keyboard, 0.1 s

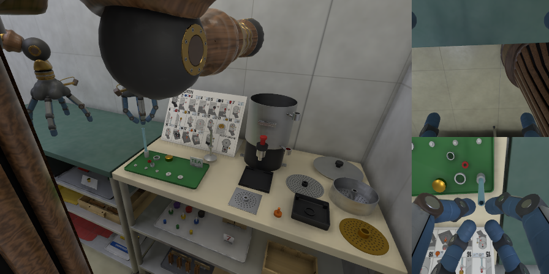R -268 347 821, 0 100 0, -37 0 93, 25, tips 0 -23 179, 23 -1 179, 0 23 179, -22 0 179. L -612 359 804, 0 100 1, 94 0 34, 195, tips 0 110 179, 110 0 179, 0 -110 179, -110 0 179. Base. Camera 548, 1 46 89, 100 -2 0

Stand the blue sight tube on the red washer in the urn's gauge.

R> a1 f6 x1
